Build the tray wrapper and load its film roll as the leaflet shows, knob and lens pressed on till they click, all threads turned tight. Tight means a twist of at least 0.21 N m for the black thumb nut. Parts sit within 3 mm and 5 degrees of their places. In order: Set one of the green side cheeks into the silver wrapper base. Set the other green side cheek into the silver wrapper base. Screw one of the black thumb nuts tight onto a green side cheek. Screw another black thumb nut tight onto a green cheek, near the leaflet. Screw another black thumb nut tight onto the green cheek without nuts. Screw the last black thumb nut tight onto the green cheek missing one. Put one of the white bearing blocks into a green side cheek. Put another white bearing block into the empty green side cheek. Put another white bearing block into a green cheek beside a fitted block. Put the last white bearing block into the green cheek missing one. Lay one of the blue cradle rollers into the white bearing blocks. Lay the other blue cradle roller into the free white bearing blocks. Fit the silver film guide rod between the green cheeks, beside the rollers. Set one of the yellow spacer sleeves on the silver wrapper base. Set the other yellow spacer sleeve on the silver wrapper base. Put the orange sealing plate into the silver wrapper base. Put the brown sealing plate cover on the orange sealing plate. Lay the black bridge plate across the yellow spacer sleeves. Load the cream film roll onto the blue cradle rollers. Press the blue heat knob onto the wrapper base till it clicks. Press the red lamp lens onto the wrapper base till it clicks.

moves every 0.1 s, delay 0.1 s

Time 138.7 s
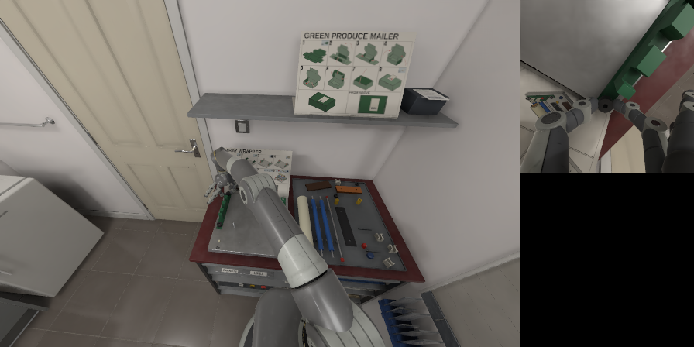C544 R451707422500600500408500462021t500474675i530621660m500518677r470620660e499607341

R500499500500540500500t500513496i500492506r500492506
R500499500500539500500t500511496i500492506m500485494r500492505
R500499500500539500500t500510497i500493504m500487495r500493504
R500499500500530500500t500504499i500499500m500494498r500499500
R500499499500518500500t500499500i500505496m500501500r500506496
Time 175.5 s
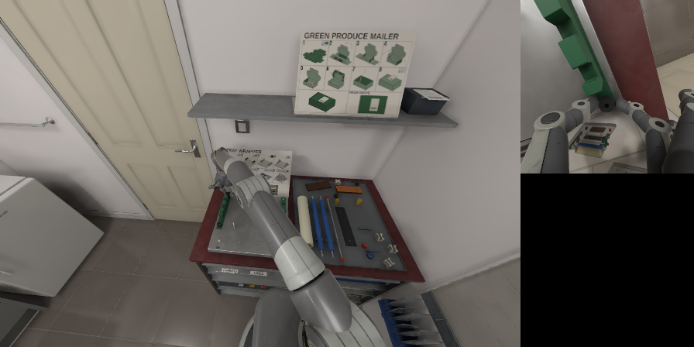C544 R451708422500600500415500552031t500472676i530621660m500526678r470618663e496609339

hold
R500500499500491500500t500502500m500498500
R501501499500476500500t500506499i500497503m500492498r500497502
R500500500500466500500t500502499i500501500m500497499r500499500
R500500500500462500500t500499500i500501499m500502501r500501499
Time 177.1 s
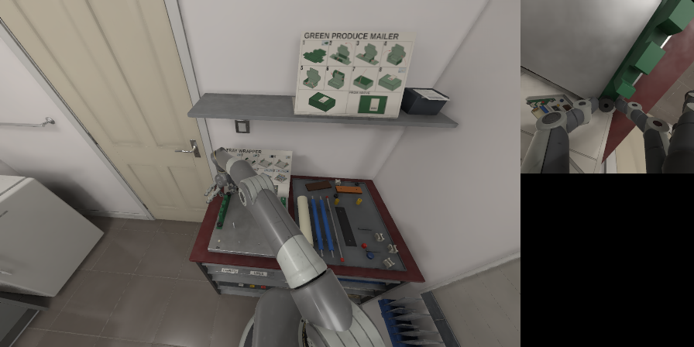C544 R451708422500600500408500460025t500474676i530625657m500522678r470625657e499609341

Rt500502499i500499501m500496498r500499501
Rt500511496i500495505m500483493r500495505
Rt500520493i500493506m500472487r500493506
Rt500523490i500493506m500468484r500493506
R500499499500503500500t500523491i500492506m500468484r500492506
R500499500500516500500t500523491i500492506r500492506
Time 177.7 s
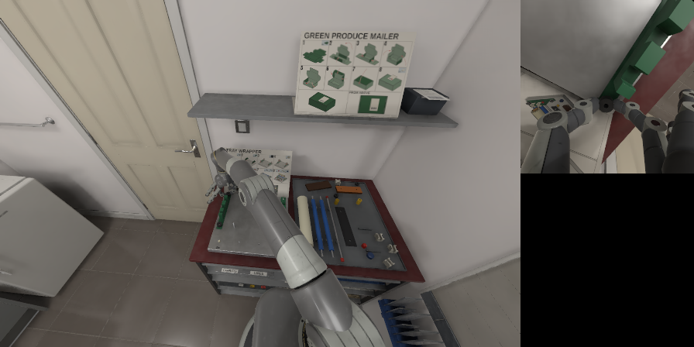C544 R451708422500600500408500460019t500476675i530619662m500519677r470618662e499609341

R499499500500530500500i500492506r500492506
R499499500500537500500i500492505r500492505
R500499500500538500500i500493505r500493504
R500499500500537500500
R500499500500535500500i500496502r500494503
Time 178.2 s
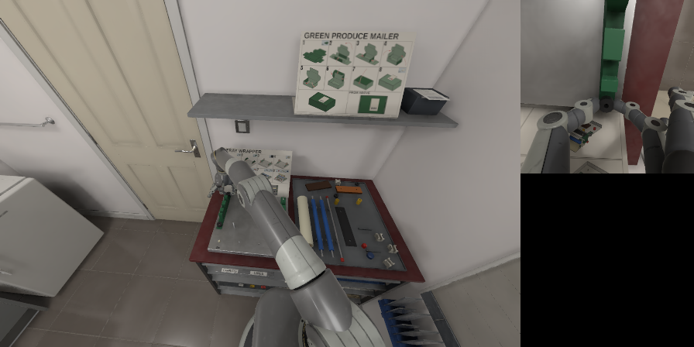C544 R451708422500600499401500513019t500476675i530607671m500519677r470606671e497609340

R500499500500526500500i500501499r500494503
R500499499500515500500
R500499499500507500500i500498501r500495502
hold
Rr500496502
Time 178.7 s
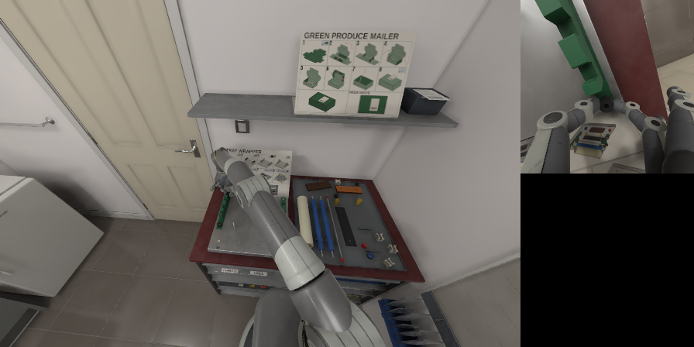C544 R451708422500600500414500552019t500476675i530606671m500519677r470599675e496609339

hold
Rt500517494i500498501m500475489
Rt500506498i500499500m500491497r500501500
Rt500499500i500501500m500501500r500502499
Rt500498500i500502499m500502500r500501499
Rt500497500m500503500
hold
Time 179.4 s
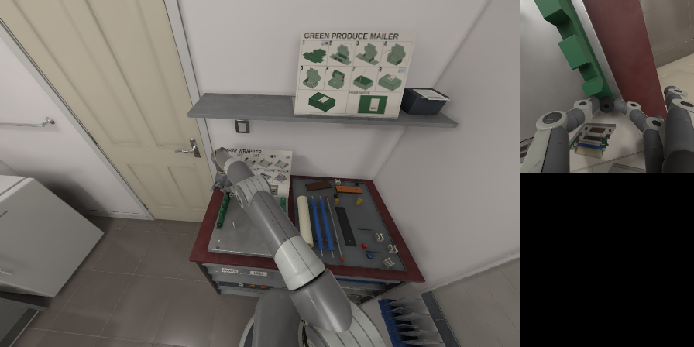C544 R451708422500600499415500552023t500474675i530603673m500521678r470596676e496609340

hold
Ri500503498m500502500r500504498
Ri500512492m500503500r500515492
R501500501i500514490r500520488
Rt500499500i500514490r500519488
Ri500511491r500514490
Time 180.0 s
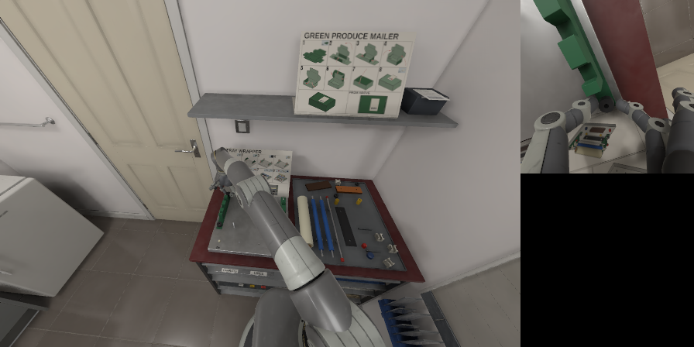C544 R451708422500600500415500552030t500472675i530614665m500525678r470612667e496609340

Ri500508494r500508493
R500500499500497500500i500505496r500505496
R499500499500484500500t500503500i500501500m500495499r500501499
R500499499501470500500t500499500i500501499m500501500r500504496
R501499500501463500500t500503499i500499500m500495499r500502498
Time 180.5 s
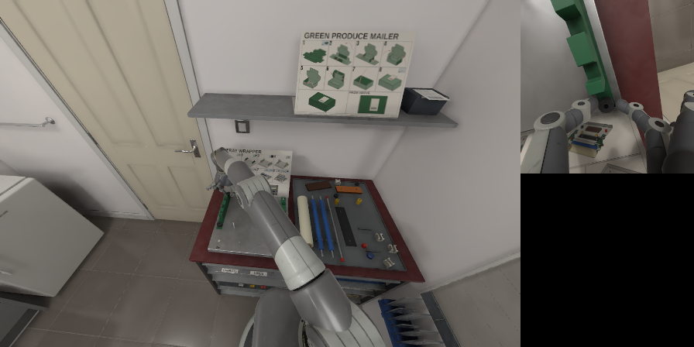C544 R451708422500600500407500537028t500473675i530623658m500524677r470621660e497609340

R500499500500462500500t500499501i500501499m500502501r500505496
R500500500500463500500i500501499
R500500499500465500500r500504497
R500499499500474500500
R500500500500485500500
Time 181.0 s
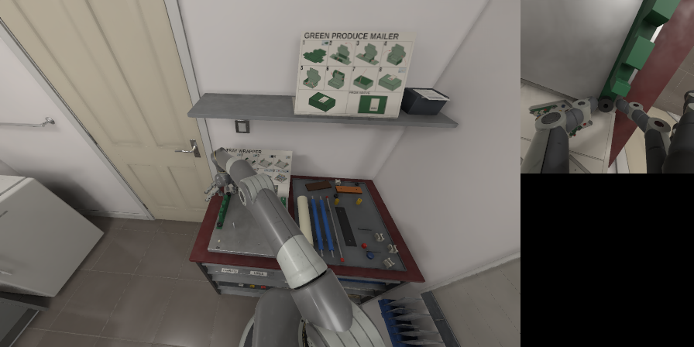C544 R451708422500600500405500468030t500472676i530624657m500525678r470625656e499608341

R500500500500494500500
hold
hold
Rt500505500m500496500
Rt500506500m500495500
Rt500502500m500495500
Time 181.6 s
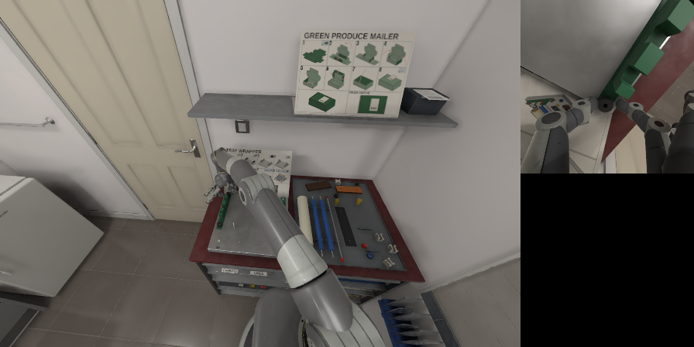C544 R451708422500600500408500460029t500472676i530624657m500525678r470624658e499608341

R500500500t500500499m500495500
Rt500508497i500498502m500491497r500499500
Rt500518494i500493506m500479491r500496503
Rt500526490i500493506m500468484r500493505
Rt500525489i500492506m500468483r500494505
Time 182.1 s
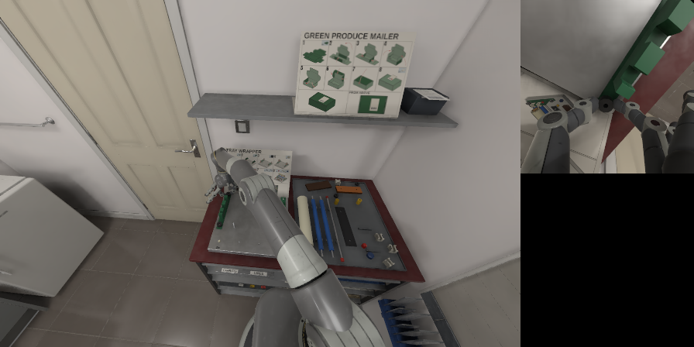C544 R451708422500600500408500460021t500475676i530622659m500519678r470619662e499608341

R499499500500503500500t500525489i500492506m500467483r500495503
R499499500500516500500i500492506r500497502
R499499500500530500500i500492505r500497502
R499499500500537500500i500492505r500493504
R500499500500538500500i500492505r500495503
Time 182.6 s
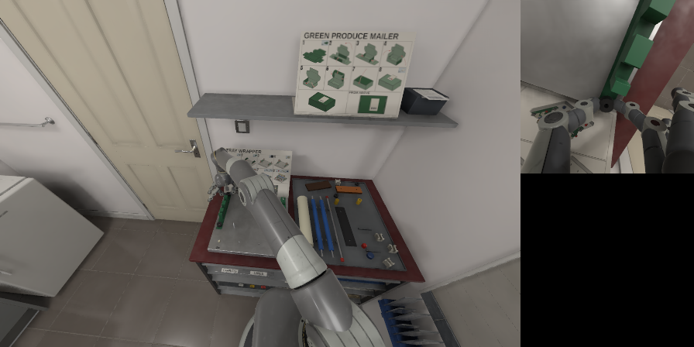C544 R451708422500600500401500483019t500476676i530610668m500519677r470610669e498608341

R500499500500539500500i500492505r500496503
R499499500500537500500i500492504r500495502
R499499500500527500500t500525490i500495502r500498501
R499499499500516500500
R499499499500508500500i500497501r500497501
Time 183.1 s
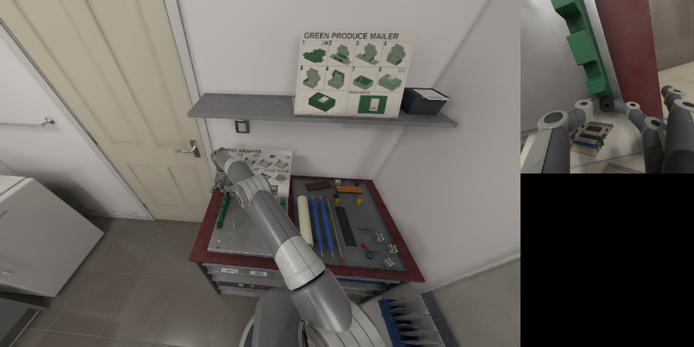C544 R451708422500600500411500546020t500476676i530598675m500519677r470601674e496609340

hold
hold
Rt500519493m500474489r500498501
Rt500507498i500501500m500491497r500501500
Rt500499500m500501500r500502499
Rt500498500m500502500
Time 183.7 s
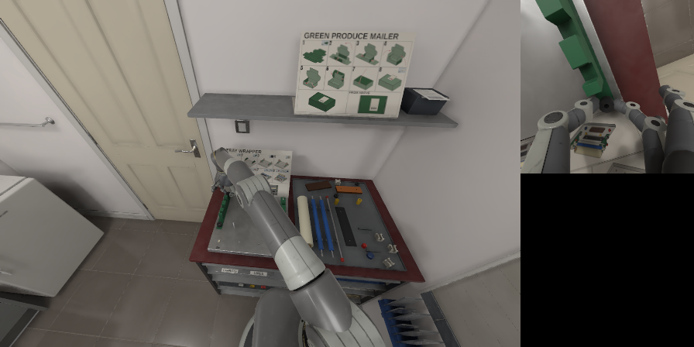C544 R451708422500600500414500551021t500475676i530596676m500520678r470598675e496609340

Rt500497500m500503500
Rt500497500m500503500
hold
R502500500
Rt500500499i500513492m500502500r500512493
Ri500517490m500502500r500516490
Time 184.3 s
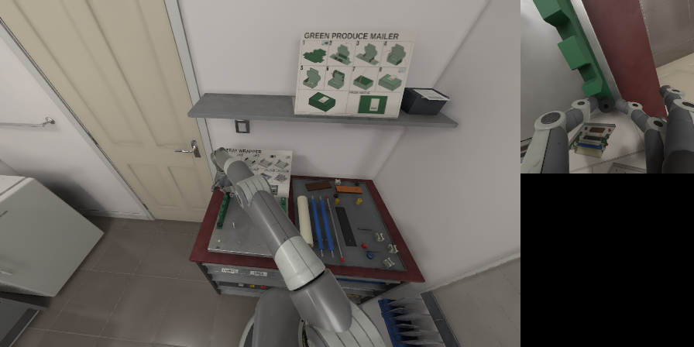C544 R451708422500600500415500552030t500471677i530597676m500524678r470600674e496608340

R500500500i500519488m500502500r500516489
Ri500514490r500513490
R499500500i500511491r500509492
Ri500508494r500506495
Rr500504497
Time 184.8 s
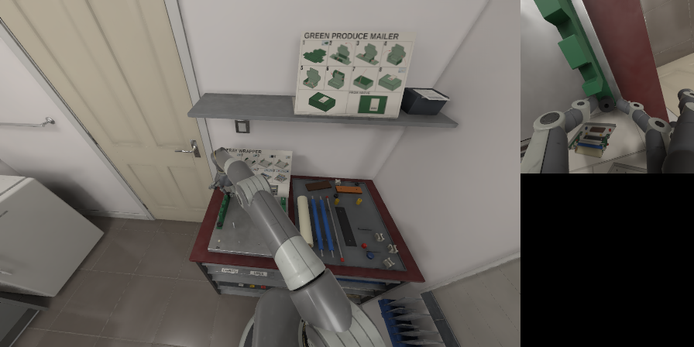C544 R451708422500600500415500552032t500471676i530620661m500526678r470621660e496609340

R501498500t500497500m500503500
R501490500
R501479500m500503500
R505468499
R512463499
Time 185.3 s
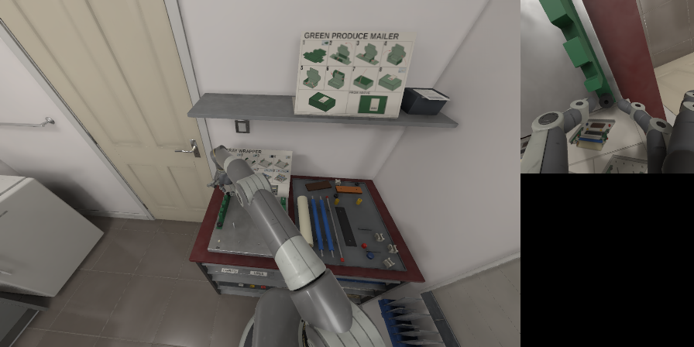C544 R451703422500600500415500552037t500469676i530624657m500529678r470625657e497605339

R525463498
R538468495
R545476491
R548484486
R549490482
